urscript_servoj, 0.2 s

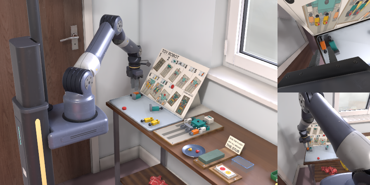R joints -33 66 58 0 56 32, 550 313 59, 0 0 -100, 1 -100 0, 28. Torso joints 463. Base. Camera -629 -1614 1032, 48 77 -41, 85 -53 0
servoj([-0.5686, 1.1446, 1.0207, -0.0029, 0.9794, 0.5592])
rq_move(190)
set_torso([0.463])
set_base([0.000, 0.000, 0.0000])

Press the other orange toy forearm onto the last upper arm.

servoj([-0.5730, 1.1477, 1.0253, -0.0030, 0.9717, 0.5638])
set_base([0.000, 0.000, -0.0001])
